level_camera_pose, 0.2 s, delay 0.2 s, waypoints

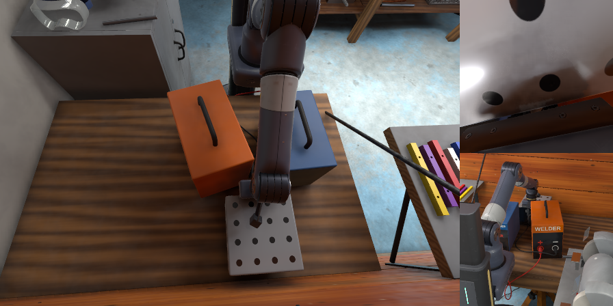R 97 652 161, -1 98 21, -100 0 -6, 20. Base. Camera 732, 3 91 40, 100 -3 0
R524663290499598521400500494020 B500500500

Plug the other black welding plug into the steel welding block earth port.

R524663290498598519400499494000
